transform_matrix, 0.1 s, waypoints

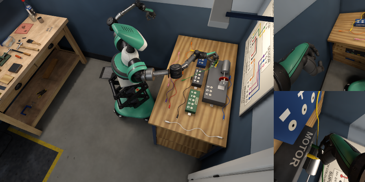R 792 -284 110, 47 -81 -35, 86 50 -1, 0, tips 16 44 105, 18 62 107, 7 45 63, -10 43 56, -22 42 51. L 423 393 227, 0 -34 -94, -100 -8 3, 9, tips 17 -30 106, 18 -64 108, 6 -43 74, -10 -40 66, -22 -39 60. Base. Camera -97 -999 1347, 7 50 -86, 94 -33 -11
right matrix: -0.181 0.864 0.470 0.792 0.299 0.504 -0.810 -0.284 -0.937 -0.006 -0.350 0.110; gripper: 0.000; thumb: 0.016 0.044 0.105; index: 0.018 0.062 0.107; middle: 0.007 0.045 0.063; ring: -0.010 0.043 0.056; little: -0.022 0.042 0.051
left matrix: 0.084 -0.996 -0.003 0.423 -0.938 -0.078 -0.337 0.393 0.336 0.031 -0.941 0.227; gripper: 0.009; thumb: 0.017 -0.030 0.106; index: 0.018 -0.064 0.108; middle: 0.006 -0.043 0.074; ring: -0.010 -0.040 0.066; little: -0.022 -0.039 0.060
base: 0.000 0.000 0.000

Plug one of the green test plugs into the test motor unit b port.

right matrix: -0.183 0.864 0.469 0.792 0.299 0.504 -0.810 -0.285 -0.936 -0.008 -0.351 0.108; thumb: 0.017 0.039 0.106; index: 0.018 0.065 0.107; middle: 0.007 0.045 0.064; ring: -0.010 0.043 0.057; little: -0.021 0.041 0.052
left matrix: 0.084 -0.996 -0.003 0.424 -0.938 -0.078 -0.337 0.392 0.335 0.031 -0.942 0.228; middle: 0.006 -0.043 0.075; little: -0.021 -0.039 0.060
